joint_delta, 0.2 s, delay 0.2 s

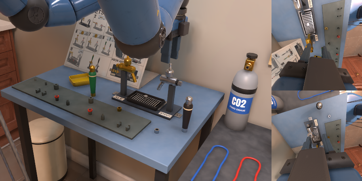R joints -12 34 76 0 -110 106, 609 -99 1062, -1 0 -100, -100 7 1, 40. L joints -16 33 74 0 -107 -94, 602 65 1043, 0 0 -100, -94 35 0, 40. Torso joints 831. Base. Camera -143 -435 1360, 76 46 -46, 54 -84 4

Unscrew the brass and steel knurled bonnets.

R497552369497583686500 L523558398497546209500 B500500500
